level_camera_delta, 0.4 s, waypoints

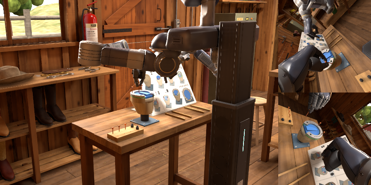R 155 381 1731, -9 99 10, -99 -10 4, 0, tips 21 44 80, 18 48 125, 7 44 74, -10 40 66, -22 39 60. L -6 361 1571, -4 99 14, -74 6 -67, 0, tips 16 -40 125, 16 -58 125, 7 -45 64, -10 -42 57, -21 -41 52. Base. Camera 1394, 0 25 97, 100 1 0

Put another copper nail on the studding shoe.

R501500501500500500500t500500500i500500500m500500500r500500500l500500500 L540503582501500500500t500491497i501507498m500500500r500500500l501500500 B500500500
